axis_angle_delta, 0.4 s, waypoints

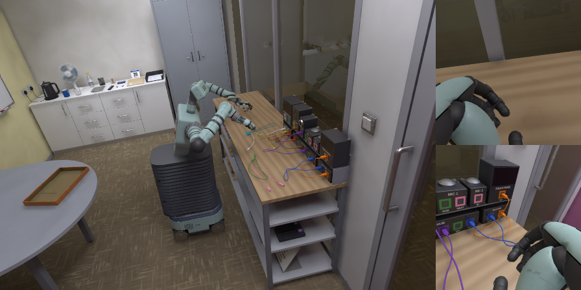R 471 -398 244, 46 24 -85, 47 -88 1, 13, tips 14 21 90, 14 57 91, 5 37 62. L 619 318 46, 22 -54 -81, -93 -38 0, 12, tips 14 -22 90, 14 -57 92, 6 -36 62. Base. Camera 144 -1880 1013, 6 87 -49, 98 -15 -13

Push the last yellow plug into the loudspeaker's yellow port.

right position: 0.0 -0.4 -0.2; rotation: 0.98 0.19 0.00 0.3; gripper: 1.3; thumb: 0.0 0.0 0.0; index: 0.0 0.0 0.0; middle: 0.0 0.0 -0.1
left position: 0.0 -0.3 0.1; rotation: 0.97 0.17 -0.15 0.1; thumb: 0.0 0.0 0.0; index: -0.1 0.0 -0.1; middle: 0.0 0.0 -0.1
base: 0.0 -8.2 -3.3
